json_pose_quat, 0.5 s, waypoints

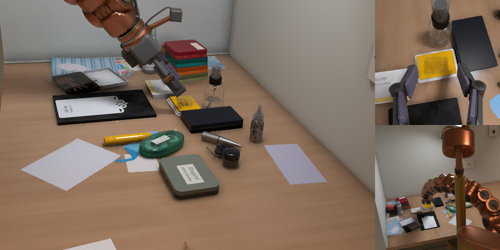R 324 690 813, 50 40 -76, 63 -78 0, 62. Camera 833 -218 1236, -41 79 -45, 87 49 5
{"arm": {"position": [0.324, 0.690, 0.813], "rotation": [0.113, -0.885, -0.315, -0.324], "gripper": 0.062}}

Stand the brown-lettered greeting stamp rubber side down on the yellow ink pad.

{"arm": {"position": [0.281, 0.656, 0.876], "rotation": [0.115, -0.884, -0.315, -0.324], "gripper": 0.096}}
